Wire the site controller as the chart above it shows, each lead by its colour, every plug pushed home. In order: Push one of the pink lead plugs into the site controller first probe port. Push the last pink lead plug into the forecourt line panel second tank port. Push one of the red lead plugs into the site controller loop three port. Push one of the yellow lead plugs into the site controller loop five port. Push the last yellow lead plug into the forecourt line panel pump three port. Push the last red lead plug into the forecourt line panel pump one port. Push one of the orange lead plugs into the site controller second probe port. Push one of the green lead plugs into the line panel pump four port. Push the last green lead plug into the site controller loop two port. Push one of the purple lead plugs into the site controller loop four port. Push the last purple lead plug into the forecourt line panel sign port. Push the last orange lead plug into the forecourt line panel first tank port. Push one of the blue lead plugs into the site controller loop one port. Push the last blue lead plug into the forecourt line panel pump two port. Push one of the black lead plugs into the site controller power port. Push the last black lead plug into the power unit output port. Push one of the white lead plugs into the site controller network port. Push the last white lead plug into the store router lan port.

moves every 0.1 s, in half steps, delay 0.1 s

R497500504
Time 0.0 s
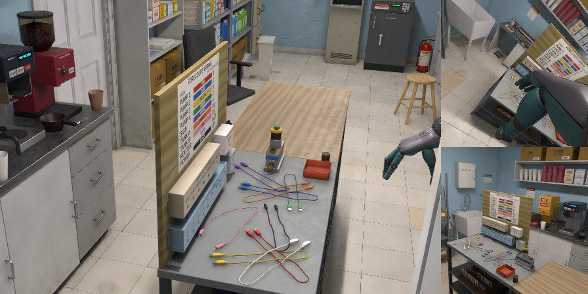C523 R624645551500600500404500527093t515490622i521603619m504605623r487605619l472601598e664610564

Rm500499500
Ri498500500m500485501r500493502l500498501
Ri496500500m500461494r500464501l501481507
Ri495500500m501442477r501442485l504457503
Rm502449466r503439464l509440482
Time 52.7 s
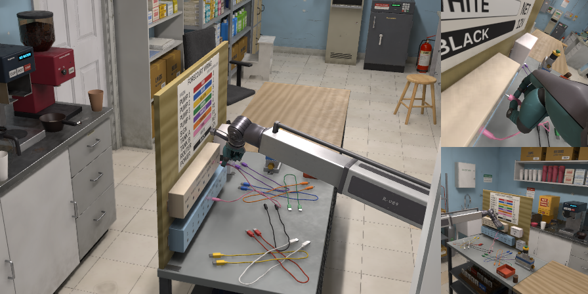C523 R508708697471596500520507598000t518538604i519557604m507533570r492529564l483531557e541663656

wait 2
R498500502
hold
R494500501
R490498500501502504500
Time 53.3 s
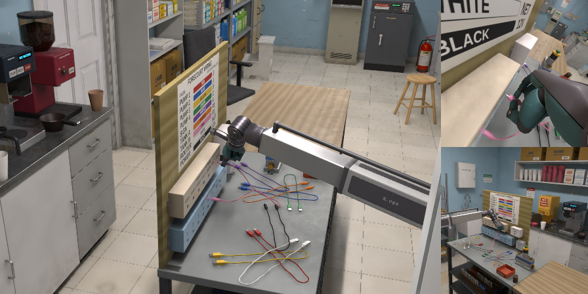C523 R508708697471596500520507598000t518538604i519557604m507533570r492529564l483531557e541663656

R485498501502504509500
R485500501504504511500
R484500501504506511500
R481500502503506513500
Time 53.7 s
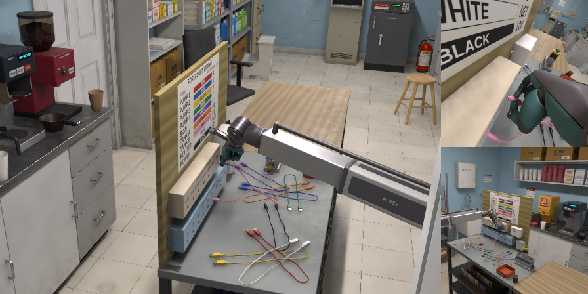C523 R506708698464593503523506597000t516538604i519557604m507533570r492529564l483531557e541664655

R479502502505506513500
R477504501505506513500
R481504502504504511500
Rt505516488i504482486
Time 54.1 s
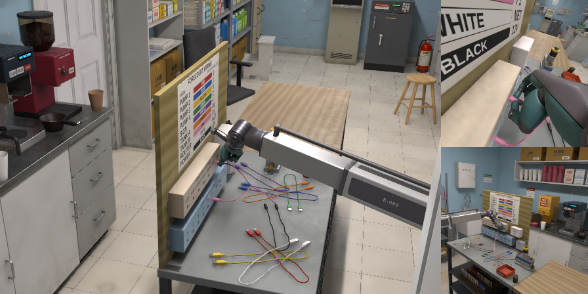C523 R504707698456589508527505596000t514538604i519558604m507533570r492529564l483531557e542667653

hold
hold
hold
R494504501500492500500t503509495i502490494r500500499
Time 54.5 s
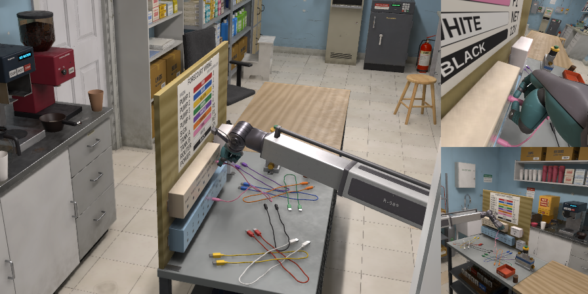C523 R504707698454589508528505596000t514538604i519557604m507533570r492529564l483531557e542667653

R500504500500488500500t500501500i500500501r500500499
R500504500500492498500t499500500i500501500r499500500
Rt499499500r499500500
Ri500501500r500500499
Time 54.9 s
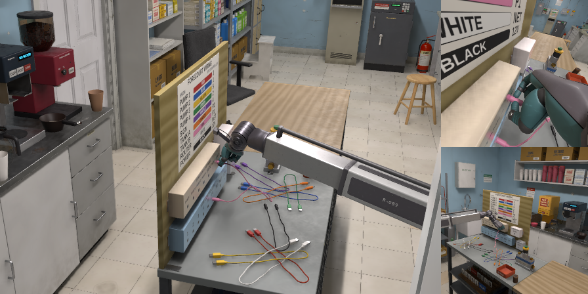C523 R504707698454589506522505597000t514537604i519559604m507533570r492529565l483531557e544667653

Rt500498500i499501501r500500499
Rt500495500i499505501m500500501r500500501l500500501
Rt501491499i498509501m500501508r500500503l500500502
Rt503491500i498511501m500502511r499502509l500500509
Rt503495500i499506500m500501506l500500506
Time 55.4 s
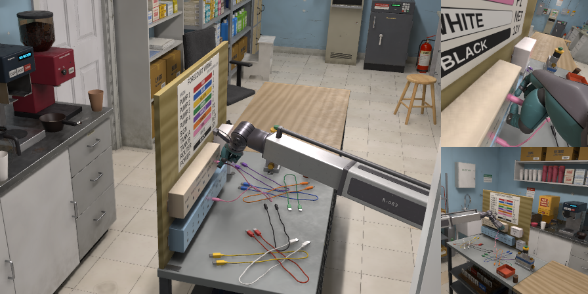C523 R504708698454589506522505597007t515529604i517568605m507533577r492529568l483531560e544667653

Ri500501500m500501506r499501506l500501509
Rm500501506r500501504
Rr500501503l500501506
Rr500501502l500501502
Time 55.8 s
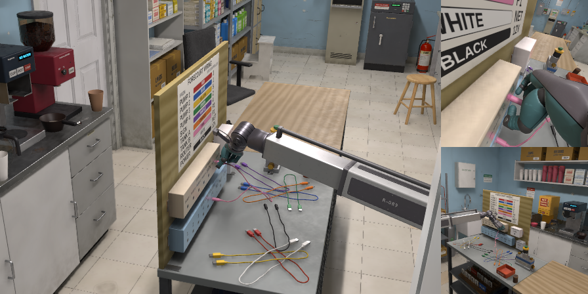C523 R504708698454589506522505597010t517527604i517569605m507535584r491531577l482531569e544667653

Rm499501503r500500501l500501502
Rm499501502l500501502
Rm500501502
R502496500m500501501
R519478496m500501501
R540462486500502500500
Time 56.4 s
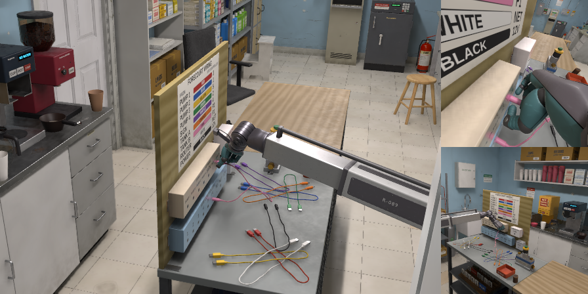C523 R505706698454589506522505597011t517527604i517569606m506536587r491531578l482532570e546665653

R562460468500512500500
R577472453500522500500
R575494436500528500500
R563516423500530500500
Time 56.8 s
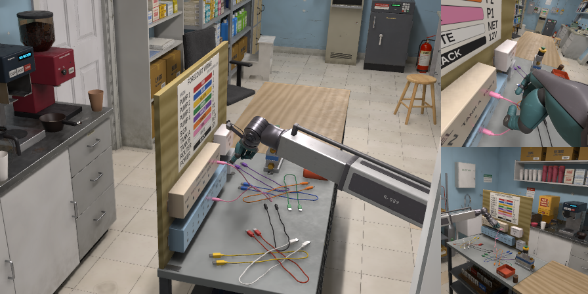C523 R521700688455588513536505593011t517527604i517569606m506536587r491531578l482532570e557661641

R544538417500530498500
R528554414500530498500
R514562415500530498500
R505568417500530498500
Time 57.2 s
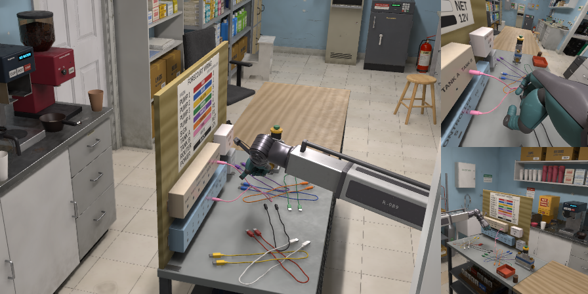C523 R529710670459588523556504583011t517527604i517569606m506536587r491531578l482532570e558670622

R503570419500530500500
R505572417500530500500
R506576422498530498500
R507580428498530498500
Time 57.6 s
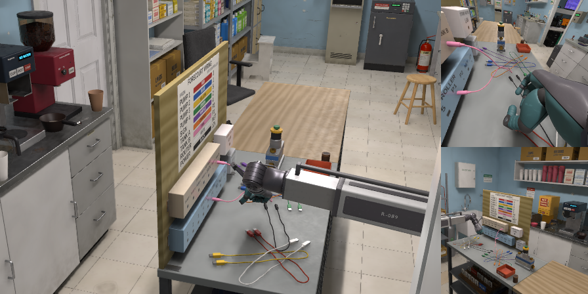C523 R530726652466588533573503568011t517527604i517569606m506536587r491531578l482532570e553684607

R509584439500530498500
R511584455498528498500
R504572480498518500500
R497554504498508500500
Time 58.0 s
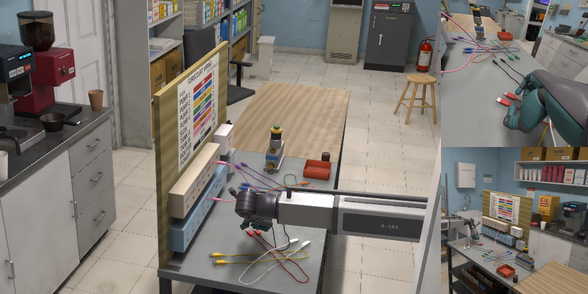C523 R532743643473588539585503553011t517527604i517569606m506536587r491531578l482532570e548698599

R496530507498504500500
R499512504
R500504502
hold
